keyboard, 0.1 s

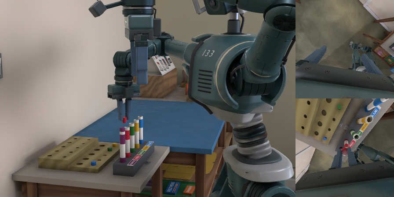R -89 379 1595, -1 100 0, 87 1 50, 18. L -19 127 914, 0 100 0, -12 0 99, 110. Base. Camera 563, 0 19 98, 100 1 0

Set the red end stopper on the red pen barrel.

R> d2 f3 s2 x18
